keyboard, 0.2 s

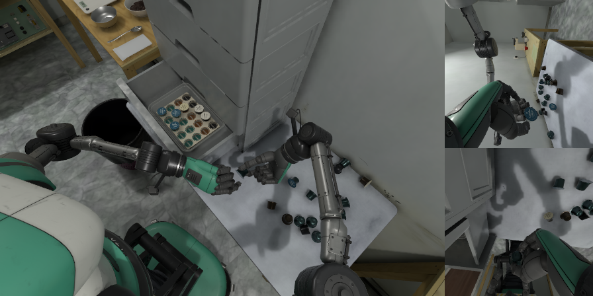R 47 673 249, -96 23 -18, 25 96 -10, 12, tips 15 29 124, 15 67 125, 6 45 62, -10 43 56, -22 41 51. L 3 645 222, 72 59 37, -59 24 77, 32, tips 15 -14 124, 15 -79 125, 6 -44 74, -10 -40 66, -22 -39 59. Base. Camera 850, -2 90 43, 100 3 0

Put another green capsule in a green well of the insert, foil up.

R> x12 L> d15 f12 w9 x6 thumb 0 -5 0 index 0 3 0
